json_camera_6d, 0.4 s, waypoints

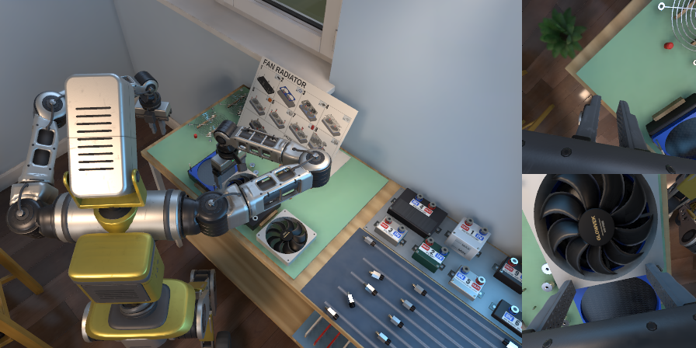R -102 7 1353, 0 62 79, -69 57 -44, 94. L -362 -155 1422, 0 61 79, 99 12 -9, 22. Base. Camera 1938, 0 -62 -79
{"right": {"position": [-0.102, 0.007, 1.353], "rotation": [0.720, 0.546, -0.428, -0.694, 0.566, -0.445], "gripper": 0.094}, "left": {"position": [-0.362, -0.155, 1.422], "rotation": [0.153, -0.779, 0.608, 0.988, 0.121, -0.093], "gripper": 0.022}, "base": [0.000, 0.000, 0.000]}

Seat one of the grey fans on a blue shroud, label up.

{"right": {"position": [-0.102, 0.018, 1.367], "rotation": [0.722, 0.546, -0.426, -0.692, 0.568, -0.445], "gripper": 0.094}, "left": {"position": [-0.362, -0.155, 1.422], "rotation": [0.153, -0.779, 0.608, 0.988, 0.121, -0.093], "gripper": 0.022}, "base": [0.000, 0.000, 0.000]}
